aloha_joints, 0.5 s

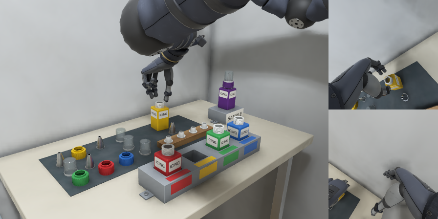R joints 64 26 -41 83 36 -89 32, 681 -190 314, 0 0 -100, 100 0 0, 96, tips 15 -12 123, 21 106 124, 4 106 125, -13 107 122, -28 104 102. L joints 65 -2 -82 60 29 -69 70, 637 -81 112, 0 0 -100, -100 0 0, 41, tips 15 -19 124, 24 -75 125, 6 -74 125, -10 -40 66, -21 -39 59. Torso joints 826. Camera 21 504 374, 67 -66 -34, -70 -72 0
[1.130, -0.031, -1.438, 1.045, 0.514, -1.197, 1.217, 0.42, 0.015, -0.019, 0.124, 0.024, -0.075, 0.125, 0.006, -0.074, 0.125, -0.010, -0.040, 0.066, -0.021, -0.039, 0.059, 1.113, 0.454, -0.713, 1.443, 0.632, -1.553, 0.556, 1.00, 0.015, -0.012, 0.123, 0.021, 0.106, 0.124, 0.004, 0.106, 0.125, -0.013, 0.107, 0.122, -0.028, 0.104, 0.102, 0.826]

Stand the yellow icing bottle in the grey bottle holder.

[1.131, -0.038, -1.481, 1.017, 0.524, -1.159, 1.242, 0.32, 0.015, -0.024, 0.124, 0.024, -0.070, 0.125, 0.006, -0.069, 0.125, -0.010, -0.040, 0.065, -0.021, -0.039, 0.060, 1.113, 0.454, -0.713, 1.443, 0.632, -1.553, 0.556, 1.00, 0.015, -0.012, 0.123, 0.021, 0.106, 0.124, 0.004, 0.106, 0.125, -0.013, 0.107, 0.122, -0.028, 0.104, 0.102, 0.827]
